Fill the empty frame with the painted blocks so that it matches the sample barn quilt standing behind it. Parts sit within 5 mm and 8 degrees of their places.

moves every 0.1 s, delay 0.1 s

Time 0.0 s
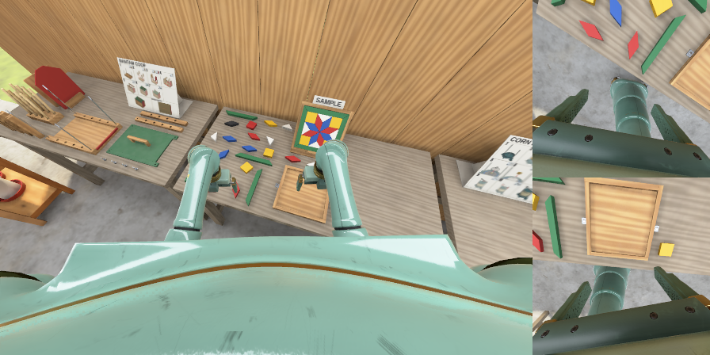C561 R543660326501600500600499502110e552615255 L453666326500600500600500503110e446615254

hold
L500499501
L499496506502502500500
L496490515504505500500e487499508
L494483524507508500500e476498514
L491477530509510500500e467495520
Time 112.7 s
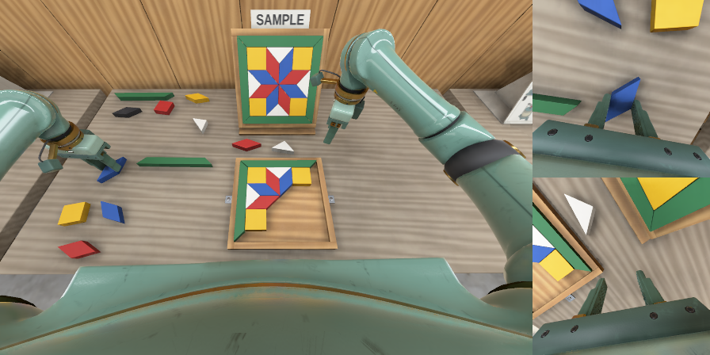C561 R546608347499600500539500592052e596572297 L378620325500600500400500506037e370571253

L511476496
L523481493
L536487489
L546491486500499500500
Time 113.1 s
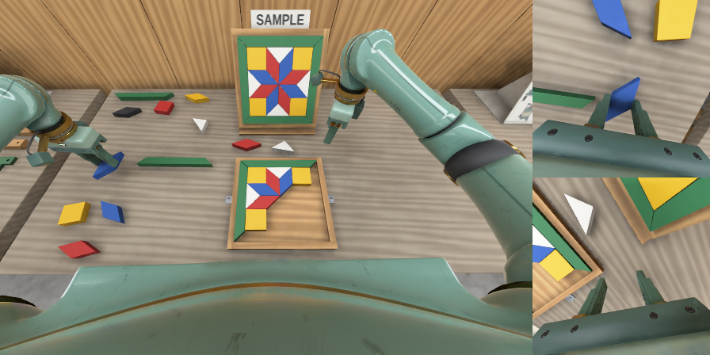C561 R546608347499600500539500592052e596572297 L387612323500600501400500507037e368566253

L551493485
L553494485499499499500
L553495485e507508514
L553496485500499499500e510510517
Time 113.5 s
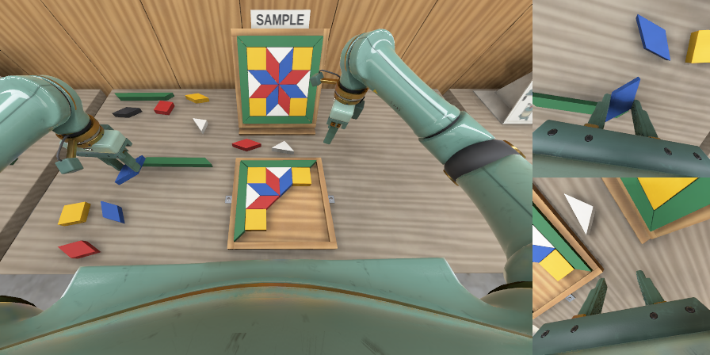C561 R546607347499600500539500592052e596572297 L408609317499600500400499505037e369567257

L553497484500499499500
L553497485
L553498485500499500500
L553499485
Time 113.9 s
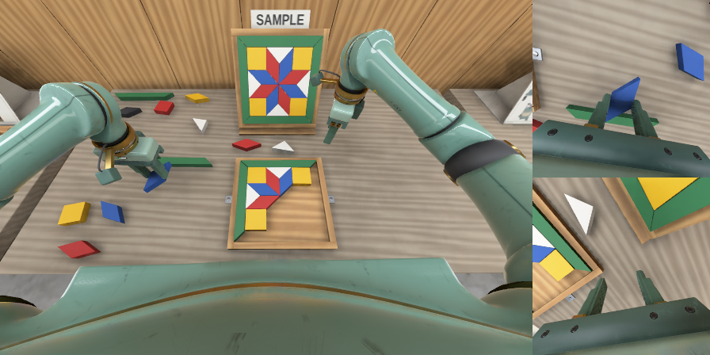C561 R546608347499600500539500592052e596572297 L430608310499600501400499503037e375570267

L552499485500499499500
L552499485499499499500e529508534
L552500484499499499500e533507535
L552500485e537505535
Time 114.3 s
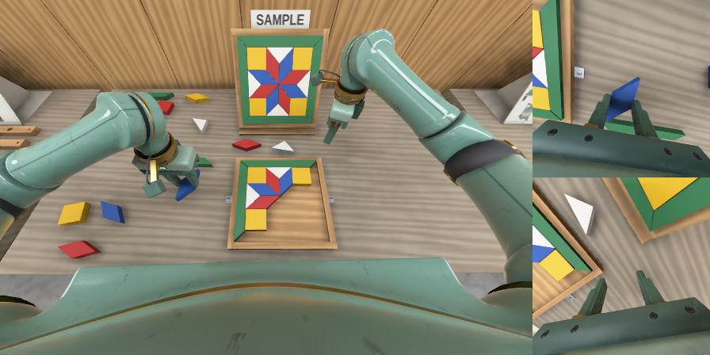C561 R546608347499600500539500592052e596572297 L452609304500600500400500502037e386573282

L552501485500499499500e540504534
L552502485e544503531
L552503484500499500500e548503528
L552502485500499500500e551502525
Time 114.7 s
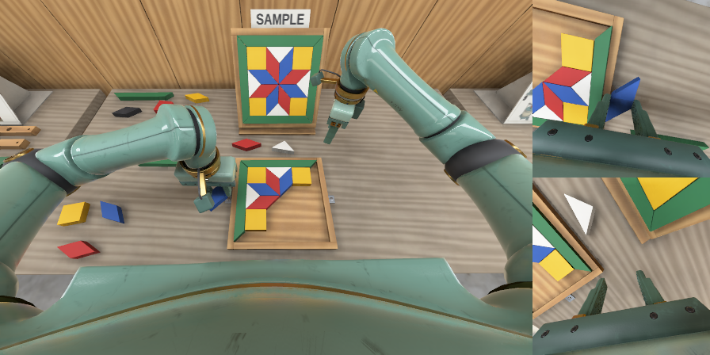C561 R546607347499600500539500592052e596572297 L474610298499600500400499501037e405574295

L553503485500499499500e552503520
L552504485500498499500e551504515
L546504487
L538503489
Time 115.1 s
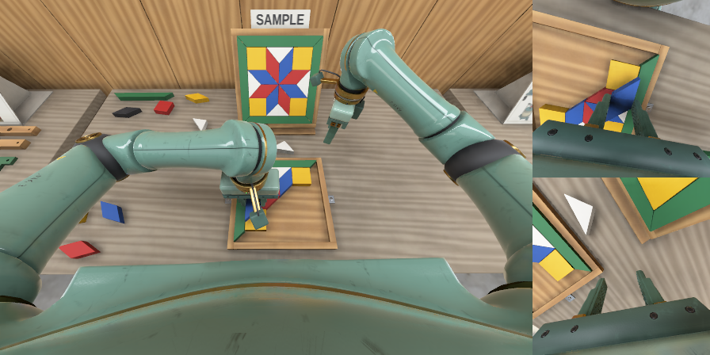C561 R546608347499600500539500592052e596572297 L495611292499600500400499499037e426574303

L527502492
L517501495
L508501497
hold
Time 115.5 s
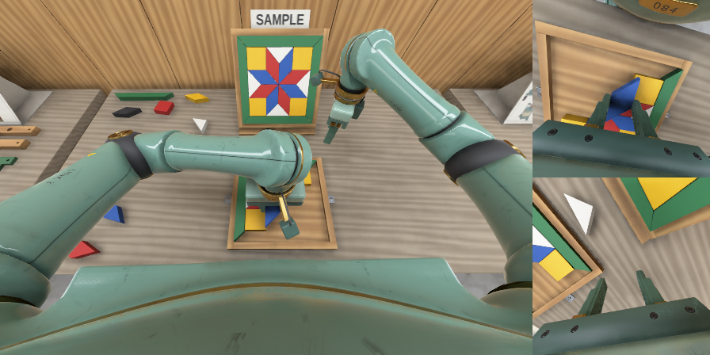C561 R546607347499600500539500592052e596572297 L503612290499600500400499499037e435575303

L500500500
hold
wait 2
L501502500
L503504500500499500500
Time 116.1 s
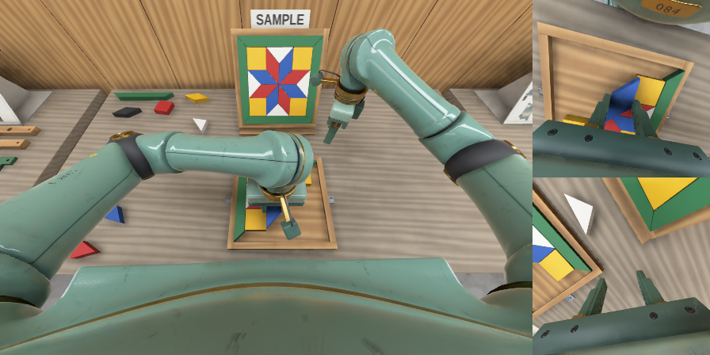C561 R546607347499600500539500592052e596572297 L503612290500600500400500499037e435575303

L502507499
L501509499e500513493
L499510500e498514492
L498509500
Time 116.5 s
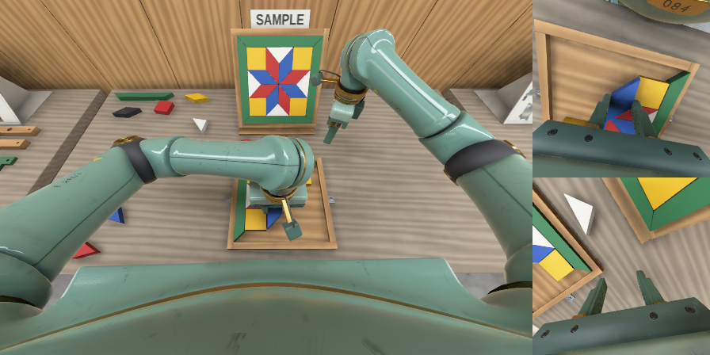C561 R546607346499600500539500592052e596572297 L504616290500600500400500498037e435579301

L498506501
L498503500
hold
hold
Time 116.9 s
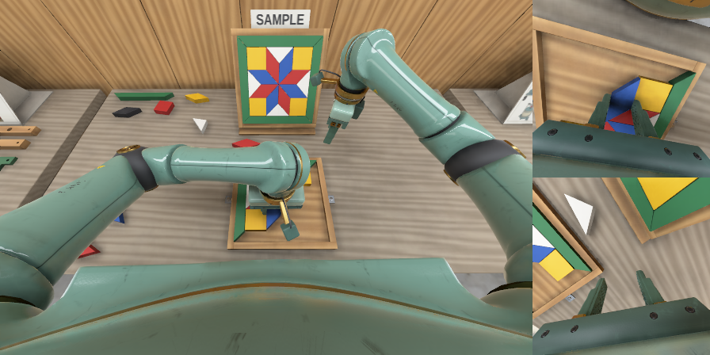C561 R546607347499600500539500592052e596572297 L503618290500600500400500498037e434581300

hold
L500500500500500500510
L500500500500500500509
hold
hold
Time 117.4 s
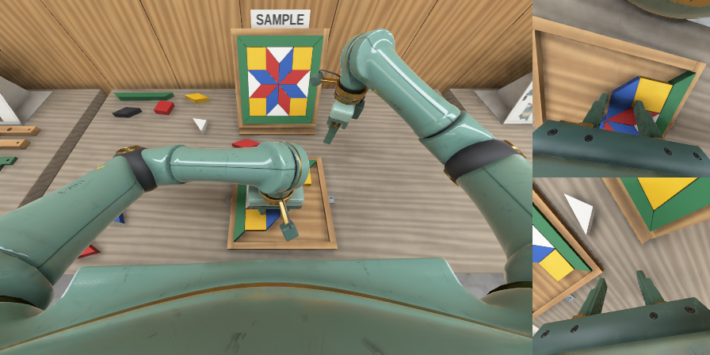C561 R546607347499600500539500592052e596572297 L503618290500600500400500498046e434581300

L500493500
L500483499
L496480505500499500510
L489486515500497500500
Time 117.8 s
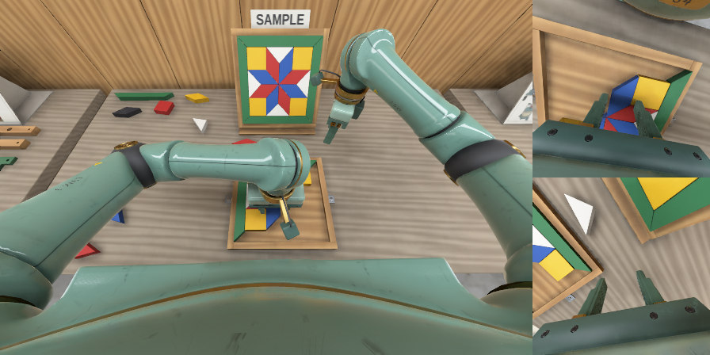C561 R546607346499600500539500592052e596572297 L503614290500600500400500498049e434576303

L480491526500495500500
L473491535500493500500e471495499
L470491540500492500500e470496497
L469493541500491500500e471496496
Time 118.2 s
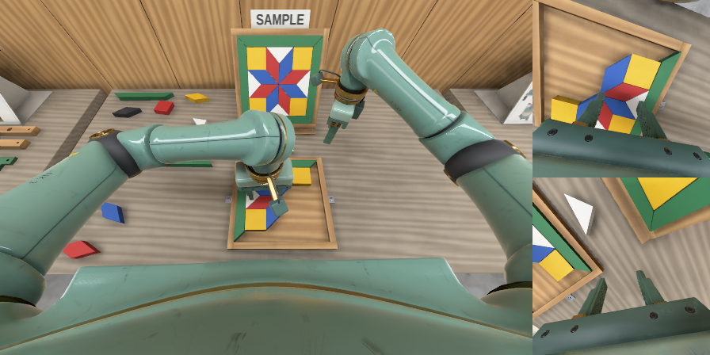C561 R546607346499600500539500592052e596572297 L494609302500600500401500490056e423573303

L469494542501491500500e474495495
L469495542501492500500e478496495
L469497542500492501500e482498495
L468499542500491501500e486499495
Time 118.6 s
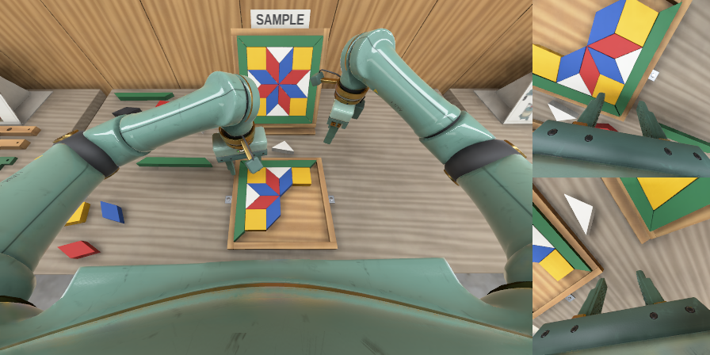C561 R546607346499600500539500592052e596572297 L481607320500600500403500478056e413571301

L469499542501491500500e489500495
L469501542501491500500e492501496
L469503541501492500500e496502498
L469504542501492500500e500503499
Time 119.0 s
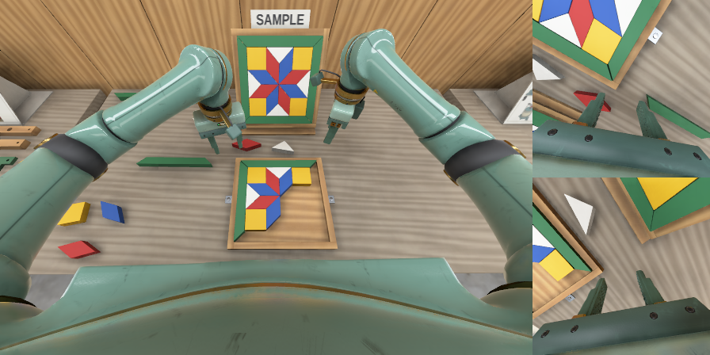C561 R546607347499600500539500592052e596572297 L468607338500600500406500465056e410572299

L469505542501491501500e505503500
L469507542501491501500
L469509542501492500500
L470510542501492500500
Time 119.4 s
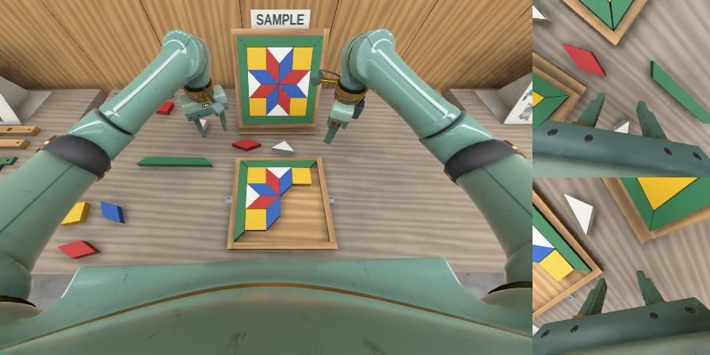C561 R546608347499600500539500592052e596572297 L454610356500600499411500454056e413572300

L472510539501492501500
L476509533502493501500
L481507525502495501500
L488505518502496501500
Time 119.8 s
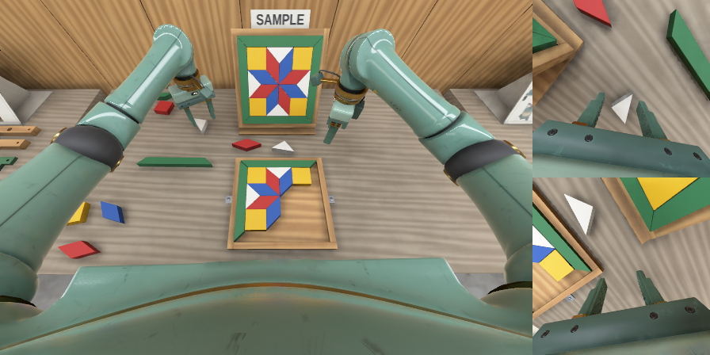C561 R546608346499600500539500592052e596572297 L443614370500600499417500445056e419568304

L494503511
hold
L500499501501500500500
hold
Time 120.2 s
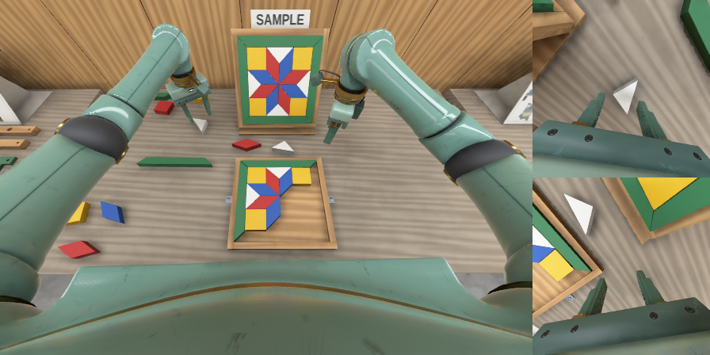C561 R546608347499600500539500592052e596572297 L440616374500600500418500443056e421567305

hold
hold
L499506498
L498513497
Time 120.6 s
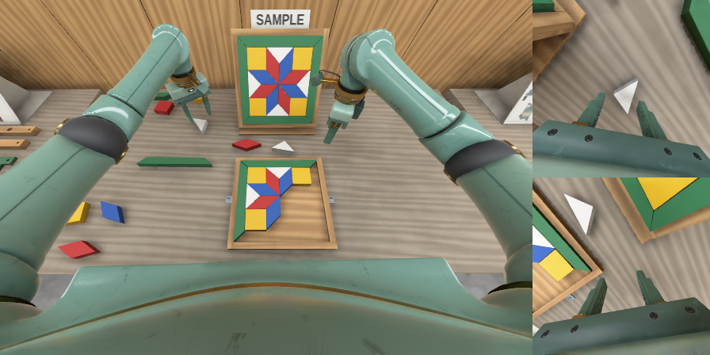C561 R546608347499600500539500592052e596572297 L440616374500600500418500442056e421567305

L499514498
L500510499
L500506499
L500503499
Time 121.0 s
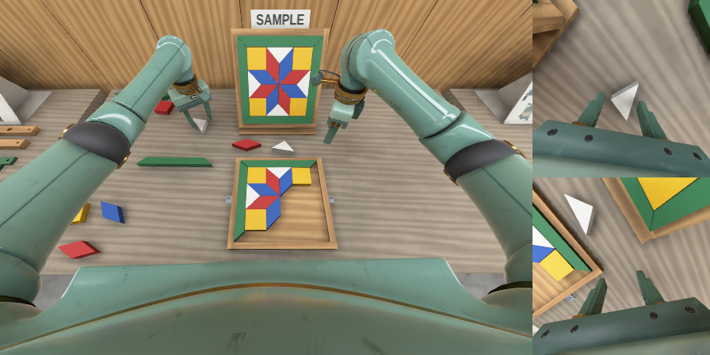C561 R546608347499600500539500592052e596572297 L440621374500600500418500442056e421569304

hold
hold
L500499500500500500460
L500499500500500500460
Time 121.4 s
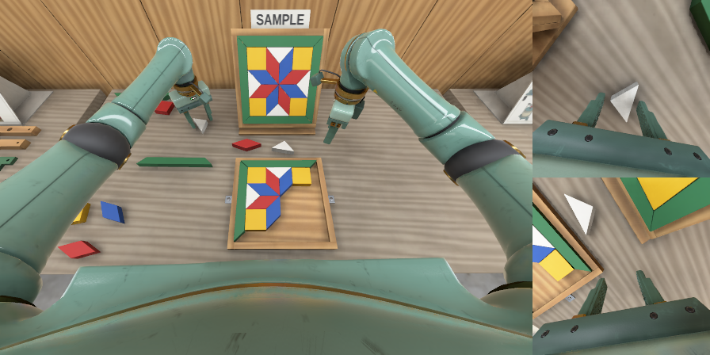C561 R546608347499600500539500592052e596572297 L440622374500600500418500442052e421569304

L500499500500500500460
L500500499500500500490
L500498499500500500490
L500488499500500500490
L501477498
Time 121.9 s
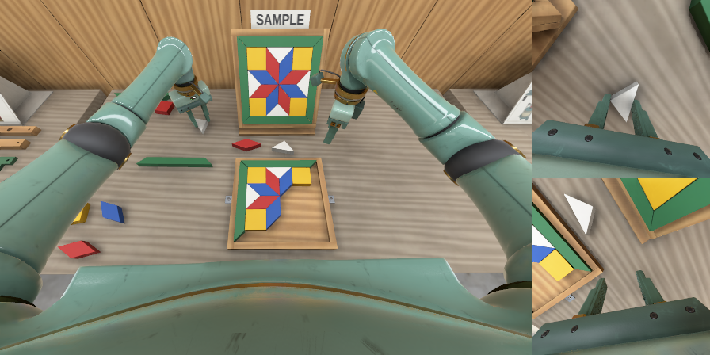C561 R546608346499600500539500592052e596572297 L440620374500600500418500442037e421569304

L507476490500497500500
L515480480500494500500
L524486468499490500500
L530490459499487500500
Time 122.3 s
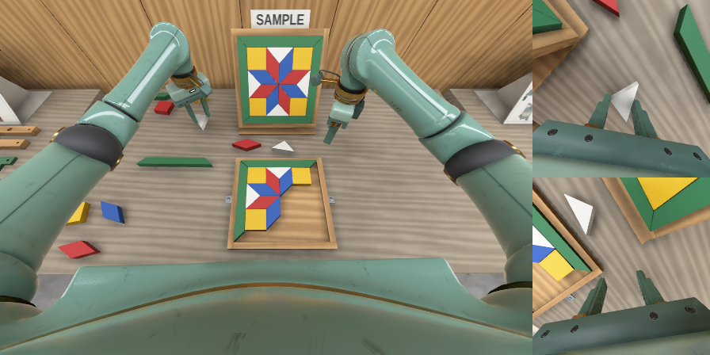C561 R546608347499600500539500592052e596572297 L446611367500600501423501436037e416571302

L534493453499486500500
L535495452499486499500
L535497452498486499500
L534497452498486499500
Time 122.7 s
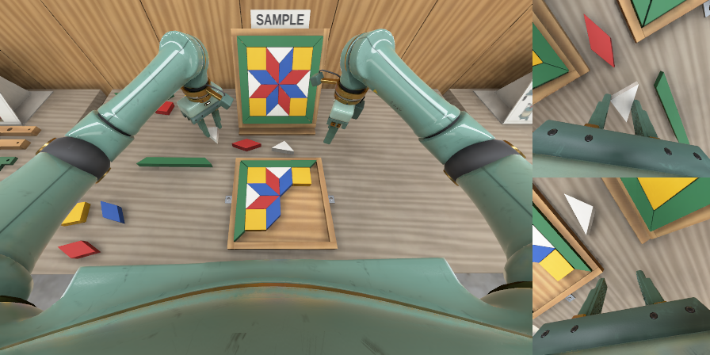C561 R546608347499600500539500592052e596572297 L460609348500600502438501422037e410573298

L534498452498486500500
R498499500 L535498452498486500500
R487496501 L536499452499486500500
R473494502 L535500453499486499500e512496507
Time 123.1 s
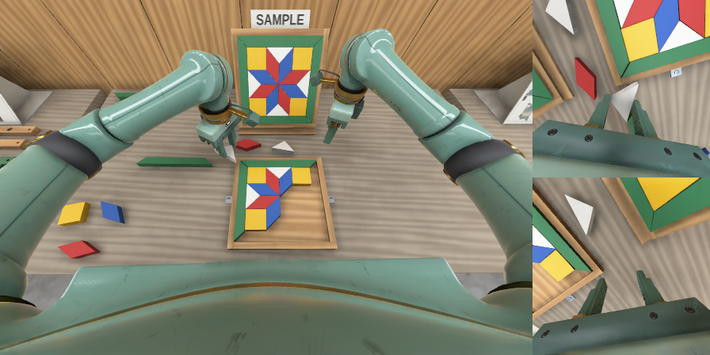C561 R544607347499600500539500592052e595572298 L474608328499600501455501411037e410569300

R458493503 L535501452499486499500e517498508
R449494503 L534502452499486500500e522497509
R445497504 L535503453499486500500
R444500504 L535503453499486499500
